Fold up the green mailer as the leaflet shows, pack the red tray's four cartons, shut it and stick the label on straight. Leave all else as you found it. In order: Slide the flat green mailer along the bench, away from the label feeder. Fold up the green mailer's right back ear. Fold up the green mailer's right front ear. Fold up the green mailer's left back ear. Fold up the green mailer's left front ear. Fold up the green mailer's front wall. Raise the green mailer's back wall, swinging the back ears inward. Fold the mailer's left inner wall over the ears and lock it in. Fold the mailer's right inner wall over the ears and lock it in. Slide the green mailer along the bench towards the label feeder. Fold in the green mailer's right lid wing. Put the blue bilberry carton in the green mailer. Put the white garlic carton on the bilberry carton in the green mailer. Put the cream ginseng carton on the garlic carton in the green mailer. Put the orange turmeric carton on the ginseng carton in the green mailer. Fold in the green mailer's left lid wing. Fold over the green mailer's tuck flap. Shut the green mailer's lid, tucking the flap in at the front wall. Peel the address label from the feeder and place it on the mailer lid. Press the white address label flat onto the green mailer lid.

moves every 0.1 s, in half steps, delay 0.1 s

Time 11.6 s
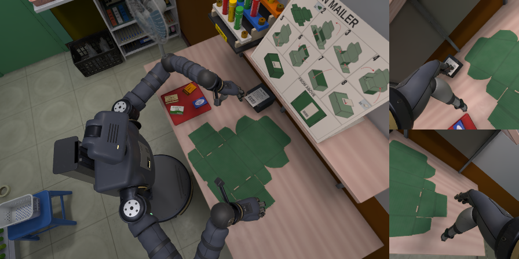C566 R532723263500600500598500522096t515488623i521606624m504606625r487607622l472604602e477716196 L524721381500600500402500478096t515512623i521394624m504394625r487393622l472396602e453706432

hold
E510496
E534486
E559474
E572469
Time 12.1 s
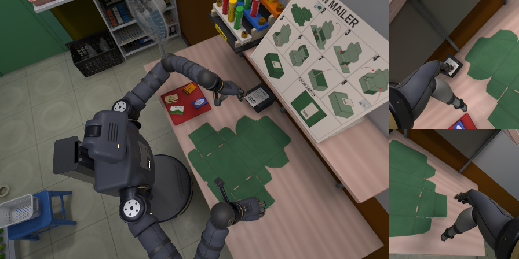C566 R532723263500600500598500522096t515488623i521606624m504606625r487607622l472604602e477716196 L524721381500600500402500478096t515512623i521394624m504394625r487393622l472396602e453706432

E561474
hold
hold
hold
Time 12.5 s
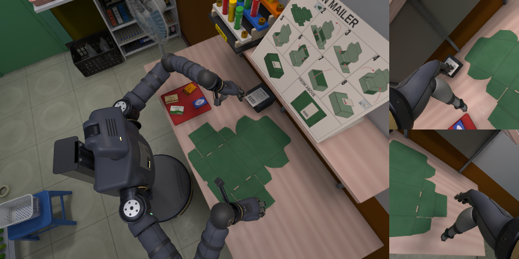C566 R532723263500600500598500522096t515488623i521606624m504606625r487607622l472604602e477716196 L524721381500600500402500478096t515512623i521394624m504394625r487393622l472396602e453706432

hold
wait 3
B500500502
B500500509
B500500519
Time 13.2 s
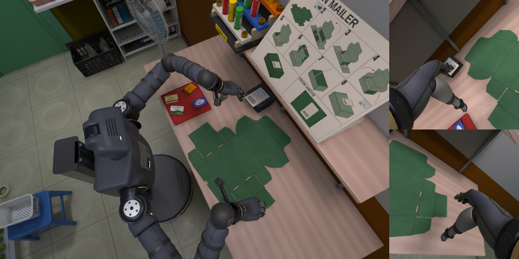C566 R532723263500600500598500522096t515488623i521606624m504606625r487607622l472604602e478716197 L524721381500600500402500478096t515512623i521394624m504394625r487393622l472396602e452706432

L499500504 B500500530
R500500504 B500500540
B500500548
B500500556
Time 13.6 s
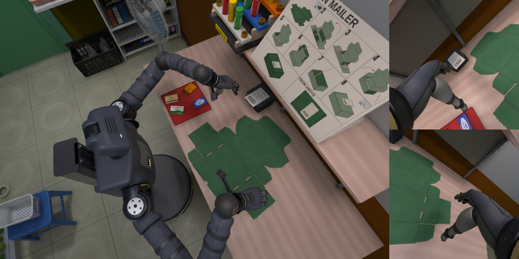C566 R536723277500600500595500531096t515488623i521606624m504606625r487607622l472604602e490716207 L517721394500600500405500469096t515512623i521394624m504394625r487393622l472396602e438706438

R499498502 B500500563
L497500501 B500500569
B500500574
R499500502 B500500577
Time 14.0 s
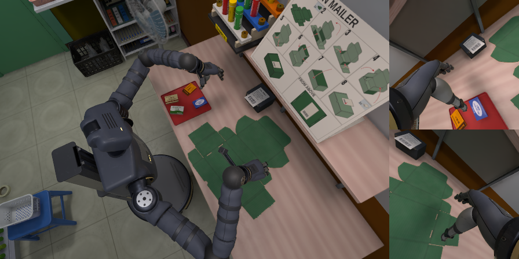C566 R540723305500600500587500549096t515488623i521606624m504606625r487607622l472604602e509716229 L498721416500600500413500451096t515512623i521394624m504394625r487393622l472396602e411706444

L499498502 B500500580
B500500581
B500500582
B500500580
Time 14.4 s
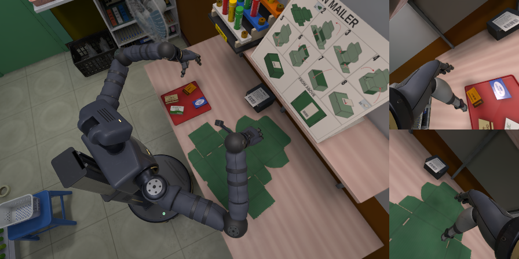C566 R538723340500600500573500568096t515488623i521606624m504606625r487607622l472604602e526716258 L470721438500600500427500432096t515512623i521394624m504394625r487393622l472396602e379706444

B500500578
B500500574
B500500569
B500500562
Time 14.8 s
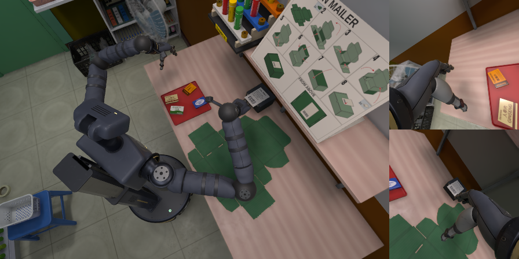C566 R527723372500600500556500583096t515488623i521606624m504606625r487607622l472604602e534716289 L440721452500600500445500417096t515512623i521394624m504394625r487393622l472396602e350706438

L502500499 B500500554
R501500497 B500500546
B500500538
L501500497 B500500529
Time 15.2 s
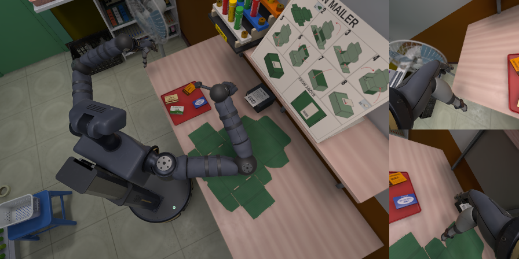C566 R516723392500600500542500591096t515488623i521606624m504606625r487607622l472604602e536716309 L417721457500600500458500409096t515512623i521394624m504394625r487393622l472396602e332706430

R501500498 B500500519
L502500499 B500500508
R503500497 L504500499 B495500501
B484500499
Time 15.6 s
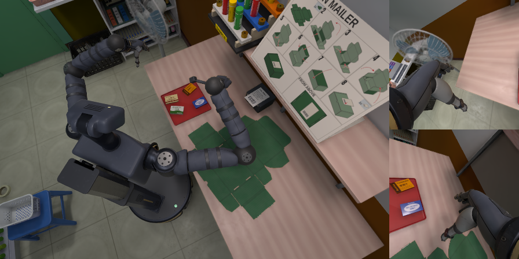C566 R512723397500600500537500593096t515488623i521606624m504606625r487607622l472604602e536716313 L410721458500600500463500407096t515512623i521394624m504394625r487393622l472396602e328706427

B470500499
B458500500
B448500500
B441500500
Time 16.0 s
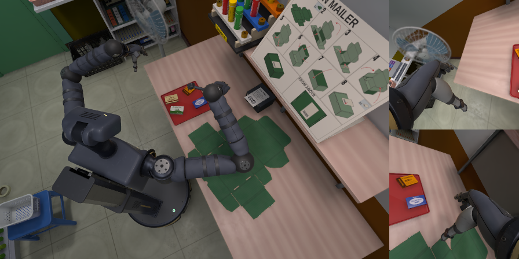C566 R507723384500600500538500593096t515488623i521606624m504606625r487607622l472604602e530716297 L406721445500600500462500407096t515512623i521394624m504394625r487393622l472396602e322706412

B437500500
R499498498 B437500500
B440500500
B446500500
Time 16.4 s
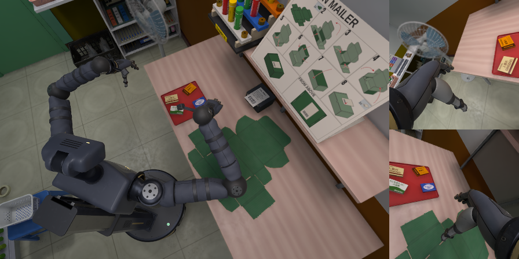C566 R497722359500600500538500593096t515488623i521606624m504606625r487607622l472604602e520716272 L396721419500600500462500407096t515512623i521394624m504394625r487393622l472396602e312706387

B455500500
B466500500
B479500500
B491500499
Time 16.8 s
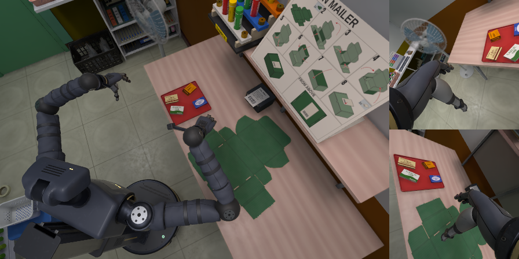C566 R490722342500600500538500593096t515488623i521606624m504606625r487607622l472604602e514716258 L389720402500600501463500407096t515512623i521394624m504394625r487393622l472396602e306706373

B499500493
B501500482
B501500468
L503496495 B500500457
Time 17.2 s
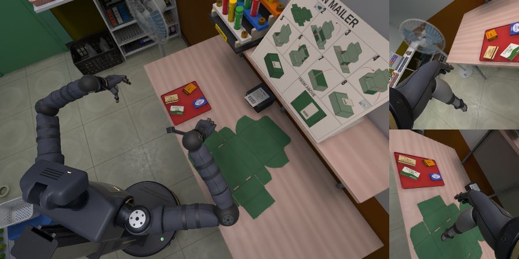C566 R493723338500600500541500591096t515488623i521606624m504606625r487607622l472604602e514716251 L393721402500600500459500409096t515512623i521394624m504394625r487393622l472396602e312706376

R503498495 L504496494 B500500447
R503500497 B500500439
L503500501 B500500432
B500500427
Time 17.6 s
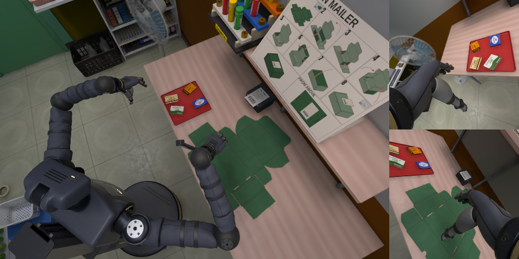C566 R505722316500600500555500583096t515488623i521606624m504606625r487607622l472604602e511716226 L418721396500600500445500417096t515512623i521394624m504394625r487393622l472396602e334706384

B500500423
B500500421
R499500498 B500500422
B500500425
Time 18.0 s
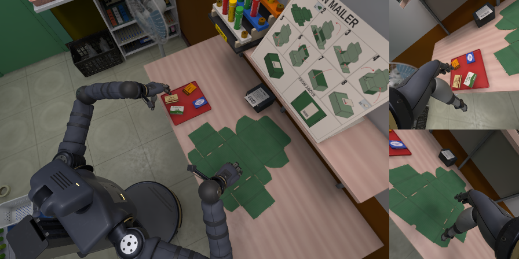C566 R515723284500600500573500569096t515488623i521606624m504606625r487607622l472604602e500716195 L449721382500600500427500431096t515512623i521394624m504394625r487393622l472396602e365706390

B500500429
B500500436
B500500444
B500500454
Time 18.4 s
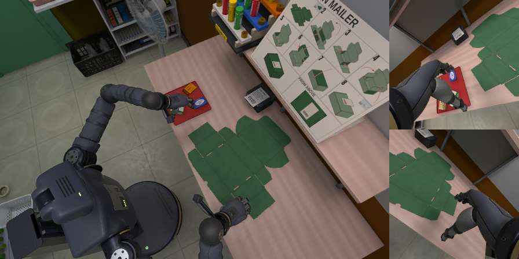C566 R518723254500600500585500552096t515488623i521606624m504606625r487607622l472604602e485716171 L473721364500600500415500448096t515512623i521394624m504394625r487393622l472396602e391706389

R499500504 B500500464
L498500503 B500500476
B500500489
R499498504 L498500503
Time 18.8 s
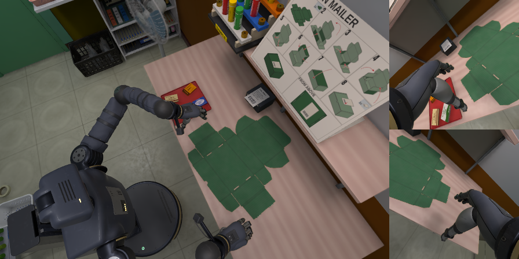C566 R517723241500600500590500544096t515488623i521606624m504606625r487607622l472604602e479716163 L483720354500600501410500456096t515512623i521394624m504394625r487393622l472396602e402706387

hold
hold
L498500499
R499500497
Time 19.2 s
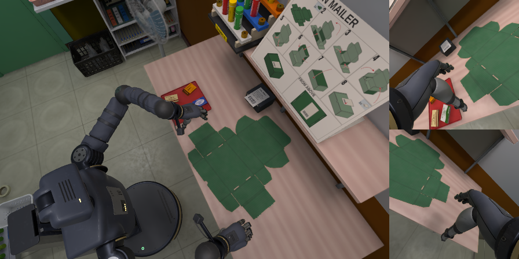C566 R517722241500600500590500544096t515488623i521606624m504606625r487607622l472604602e479716163 L482721354500600500410500456096t515512623i521394624m504394625r487393622l472396602e401706387

hold
hold
hold
R500496500 L500496500
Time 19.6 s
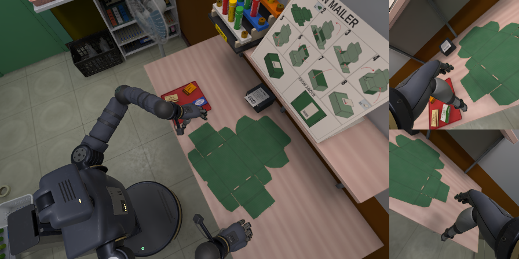C566 R517722241500600500590500544096t515488623i521606624m504606625r487607622l472604602e479716163 L482721354500600500410500456096t515512623i521394624m504394625r487393622l472396602e401706387

R500488500e500488500 L500488500e500488500
R500478500e500476500 L500476500e500476500
R498468499e498466499 L498466499e500466500
R498458499e500460500 L498460499e500462500
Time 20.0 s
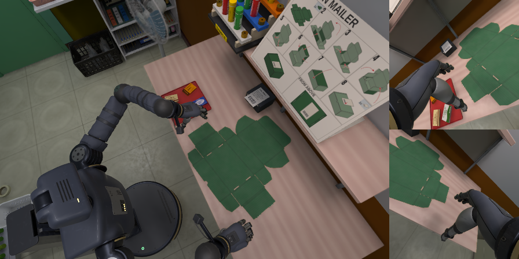C566 R517718241500600500590500544096t515488623i521606624m504606625r487607622l472604602e479712163 L482716354500600500410500456096t515512623i521394624m504394625r487393622l472396602e401701387

R500450500e502456504 L500450500e501456498
R500454500e504460505 L500454500e501458498
R500460500e502464504 L500460500e500462500
R500462500e502462501 L500462500e500462500
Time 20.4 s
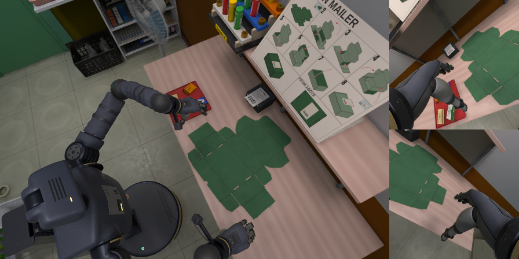C566 R517708241500600500590500544096t515488623i521606624m504606625r487607622l472604602e480703164 L482706354500600500410500456096t515512623i521394624m504394625r487393622l472396602e401692387

R500462500e500460500 L500462500e500462500
R500464500e498462499 L500464500e500464500
R500464500e500464500 L500466500e500466500
R500466500e500466500 L500468500e499468502
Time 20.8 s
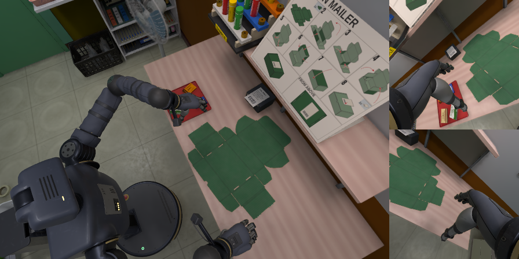C566 R517700241500600500590500544096t515488623i521606624m504606625r487607622l472604602e480695164 L482698354500600500410500456096t515512623i521394624m504394625r487393622l472396602e401685387

R500462500e500462500 L499462502e499462502
R498458499e500458500 L499458502e499458502
R498452499e500454500 L498452499e500454500
R500454500e500454500 L498454499e500454500
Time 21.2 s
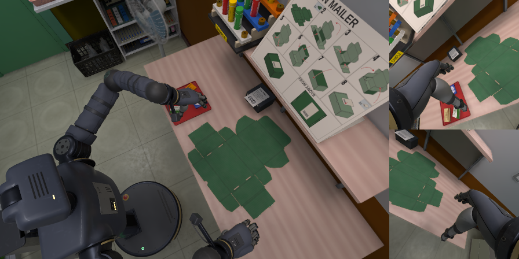C566 R517692241500600500590500544096t515488623i521606624m504606625r487607622l472604602e480689164 L482691354500600500410500456096t515512623i521394624m504394625r487393622l472396602e401678387

R500456500e500454500 L500454500e500454500
R500456500e500454500 L500456500e500454500
R500456500e500454500 L500456500e500454500
R500454500e500454500 L500454500e500454500
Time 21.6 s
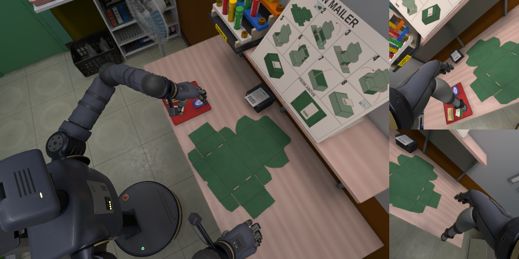C566 R517681241500600500590500544096t515488623i521606624m504606625r487607622l472604602e480676164 L482680354500600500410500456096t515512623i521394624m504394625r487393622l472396602e401666387

R500454500e500454500 L500454500e500456500
R499456502e500456500 L500456500e500456500
R499460502e498458499 L500460500e499458502
R500466500e496458495 L500466500e496460502
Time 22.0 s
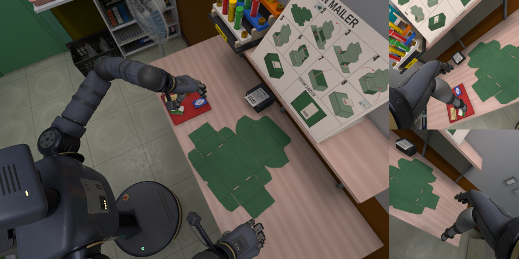C566 R517672241500600500590500544096t515488623i521606624m504606625r487607622l472604602e480667164 L482670354500600500410500456096t515512623i521394624m504394625r487393622l472396602e401656387

R498474499e496468495 L500476500e496470502
R498484499e499484497 L498484499e499484502
hold
hold
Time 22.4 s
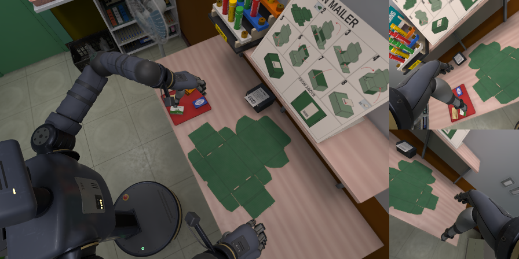C566 R517668241500600500590500544096t515488623i521606624m504606625r487607622l472604602e479662163 L482666354500600500410500456096t515512623i521394624m504394625r487393622l472396602e401652387

hold
hold
hold
R523546520497496501500 L523546512502498497500
R549594542496492502500 L546596525503496495500
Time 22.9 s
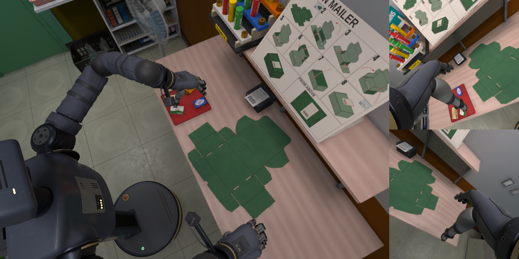C566 R518669241500600500590500544096t515488623i521606624m504606625r487607622l472604602e480664164 L483667354501600501410501456096t515512623i521394624m504394625r487393622l472396602e401654387

R562618552495490504500 L556620534503494495500
R564616551494490501500 L559618534503494492500
R560614551494490501500 L556616532503494492500e508552495
R555612548496490499500e520536542 L551614528504494493500e514546490
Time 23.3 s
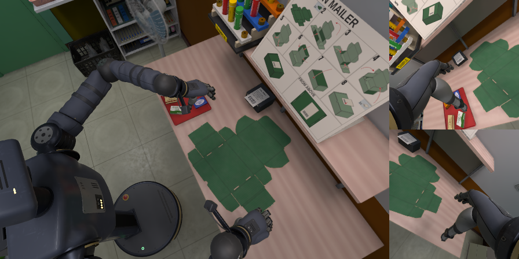C566 R531694252498600496586504550096t515488623i521606624m504606625r487607622l472604602e484673171 L495692361504600503412505452096t515512623i521394624m504394625r487393622l472396602e403666387

R556612546496490499500 L551612528504492493500
R559614548496490499500 L552614529504494493500
R560616551494490501500 L556618532505494492500
R560616551494490501500 L556618532504494491500
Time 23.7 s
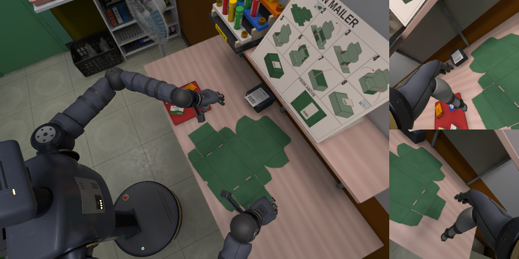C566 R542718262497600491582507557096t515488623i521606624m504606625r487607622l472604602e488681183 L506716367508599506415510449096t515512623i521394624m504394625r487393622l472396602e407678383

R558614550497490501500 L554616530503494492500e529552466
R557612549497490501500 L552614529504492493500e533546460
R559612548496490499500 L554612530505492492500e540548450
R556608546496490499500 L551606528505494492500e540548445
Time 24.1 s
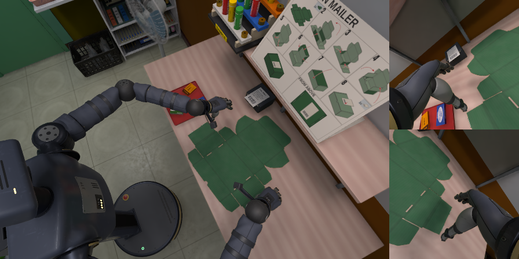C566 R555742272496599488577511562096t515488623i521606624m504606625r487607622l472604602e490690201 L518741374513599509418516445096t515512623i521394624m504394625r487393622l472396602e415689374

R535568530 L531568518
R512522510498498499500 L510524507
hold
hold
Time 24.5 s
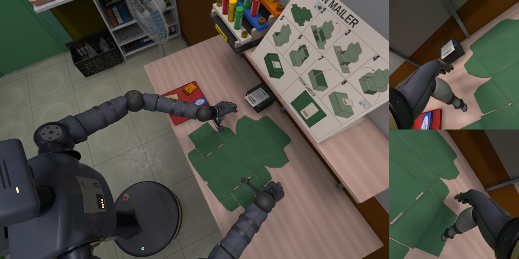C566 R561754277496599485575513565096t515488623i521606624m504606625r487607622l472604602e491693211 L524754377515598511419519444096t515512623i521394624m504394625r487393622l472396602e418693369

R498500499
hold
R503504502 L503502502
L503500502
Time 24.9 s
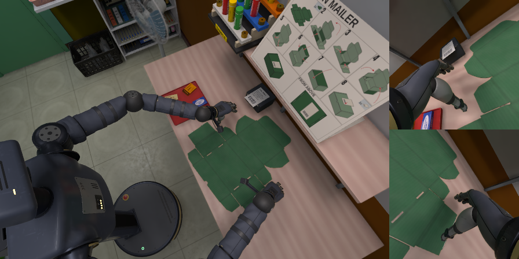C566 R561754277496599485575512565096t515488623i521606624m504606625r487607622l472604602e490693210 L524753377516598511419519444096t515512623i521394624m504394625r487393622l472396602e418693369

R499500502
hold
hold
hold
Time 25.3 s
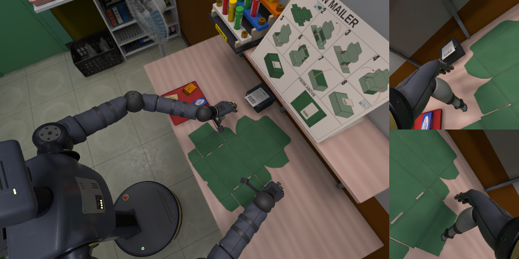C566 R561754277496599485575512565096t515488623i521606624m504606625r487607622l472604602e490693211 L524753377516598511419519444096t515512623i521394624m504394625r487393622l472396602e418693369

hold
R500498500 Le494522494
Le490540486
L498502499e490544482
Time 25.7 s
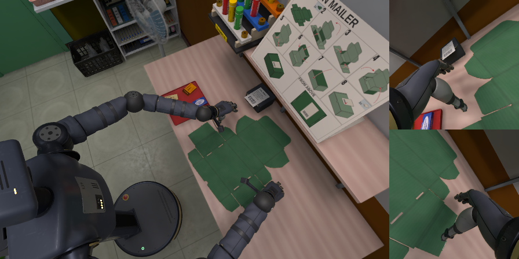C566 R561754277496599485575512565096t515488623i521606624m504606625r487607622l472604602e490693211 L524753377516598511419519444096t515512623i521394624m504394625r487393622l472396602e417697368

Le491540480
Le494538477
Le495536475
Le496536473
